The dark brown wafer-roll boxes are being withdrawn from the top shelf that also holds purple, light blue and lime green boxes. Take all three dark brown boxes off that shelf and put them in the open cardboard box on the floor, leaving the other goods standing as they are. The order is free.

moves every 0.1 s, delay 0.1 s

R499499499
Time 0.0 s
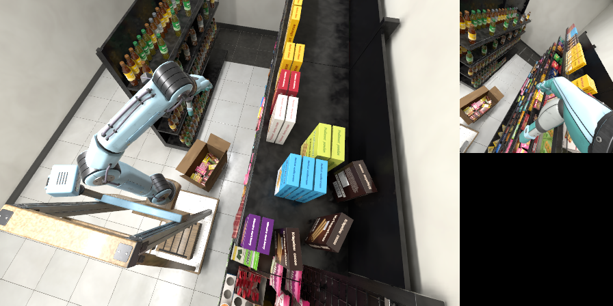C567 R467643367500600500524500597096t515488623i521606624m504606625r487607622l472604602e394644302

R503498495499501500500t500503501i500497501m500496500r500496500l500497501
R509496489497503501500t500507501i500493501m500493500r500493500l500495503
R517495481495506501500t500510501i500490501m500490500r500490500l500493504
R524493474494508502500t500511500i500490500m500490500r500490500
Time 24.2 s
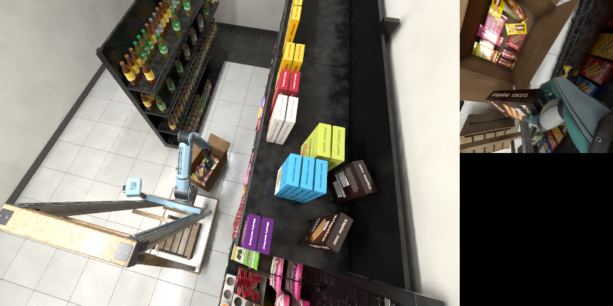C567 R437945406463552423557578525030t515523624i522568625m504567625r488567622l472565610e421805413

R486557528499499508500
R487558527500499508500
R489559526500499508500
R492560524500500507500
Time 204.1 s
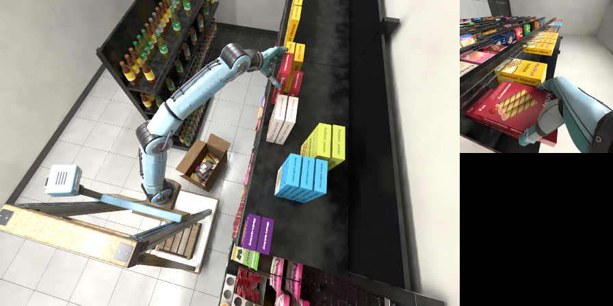C567 R549642397579559484521499598096t515485622i521605625m504602626r488602622l472615594e432650331

R503526498
R502526498
R500523499
R500520499
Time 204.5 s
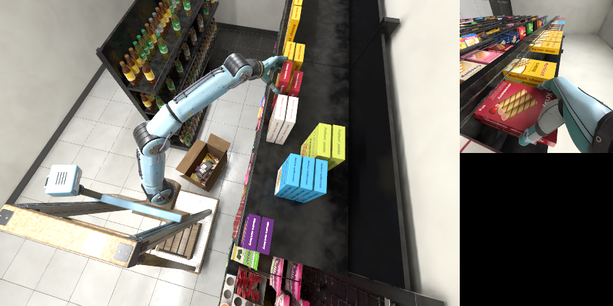C567 R550651396579559483521499598096t515485622i521605625m504602625r488602622l472615594e430649329

R499517499
R499515499
R499511499
R499507499
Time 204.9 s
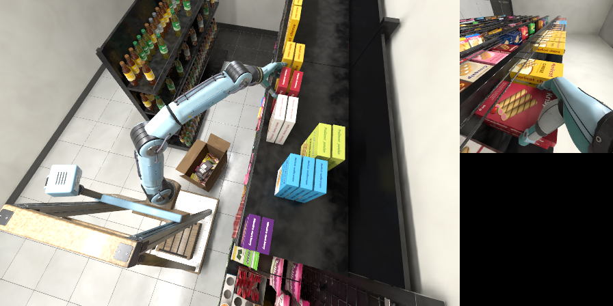C567 R551658396579559483521499598096t515485622i521605625m504602625r488602622l472615594e428648328

hold
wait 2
R499500499t499508502i499491503m501493501r500497501
Rt500502501i500497501m500498500r500499500
Rt500499500i500501500m500501500r500501500
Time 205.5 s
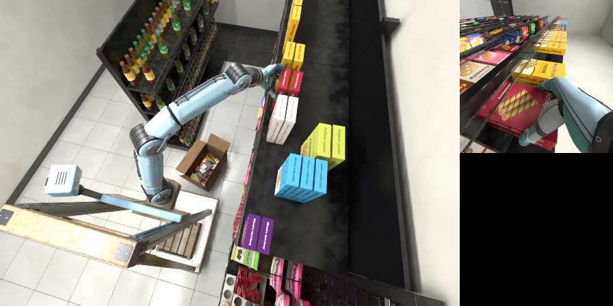C567 R551659396579559483521499598096t515485622i521605625m504602626r488603622l472615594e428648328

Rl500501499
Rt501502500i500501500m500501500r500501500
Rt501501500i500501500m500501500r500501500l500502498
Rt500498498i500503498m500503500r500503500l500503497
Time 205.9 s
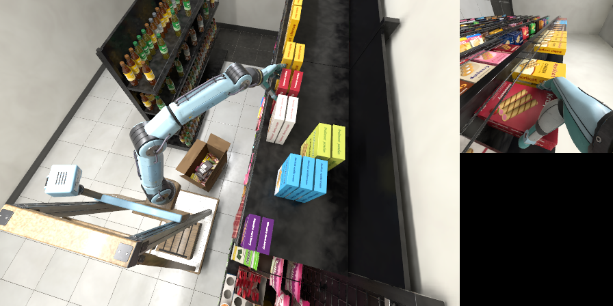C567 R551659396579559483521499598096t515482621i521606624m504604625r487604622l472616593e428648328

Rt500494496i500509495m500508497r500508497l499506494
Rt500492495i500511493m500513493r500513493l498507492
Rt502492495i500513493m500512493l498506493
Rt499496498i500510494m500508495r500507495
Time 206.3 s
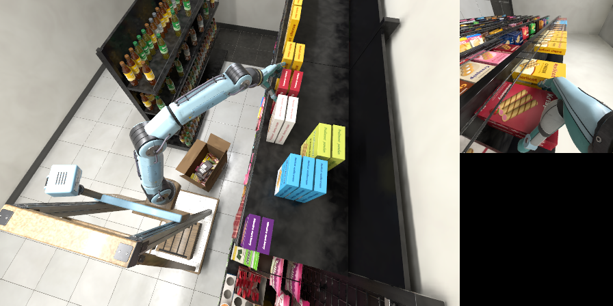C567 R551659396579559483521499598096t515476616i521614620m504614621r487615617l470623586e428648328

Rt500500499i500503498r500503498l500501499
R497499500t499502500i500499499l500499502
R492499501t500501500l501498503
R485498502l501498503
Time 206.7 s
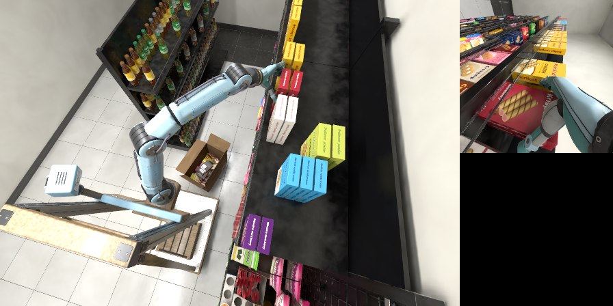C567 R551659396579559483521499598096t515475615i521619616m504620617r487620614l470624584e428648328

R476496504l501498503
R469495506l501498502
R461493509l501498502
R455492510l500499501
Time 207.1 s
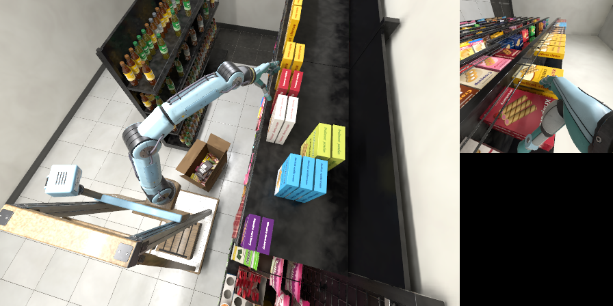C567 R543659398579559483521499598096t515474615i521619616m504620617r487620614l471620589e423646326

R450490511l500499501
R450490511
R454490510l500499501
R460491509l500499501
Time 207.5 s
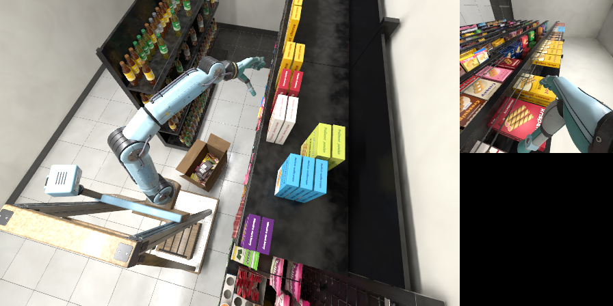C567 R526656402579559483521499598096t515475615i521619616m504620617r487620614l472617592e414644321

R467492507
R474494505
R484496503
hold
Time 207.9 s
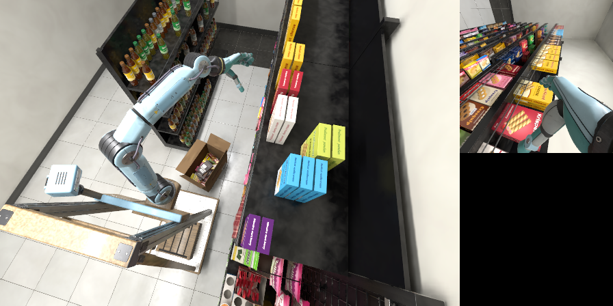C567 R515653405579559483521499598096t515475615i521619616m504620617r487620614l472616593e409643317

hold
hold
hold
hold
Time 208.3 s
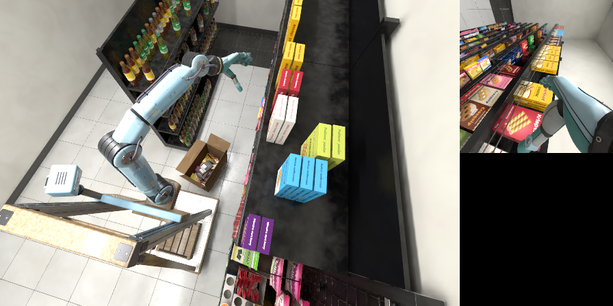C567 R514653405579559483521499598096t515475615i521619616m504620617r487620614l472616593e408643317

hold
hold
hold
hold
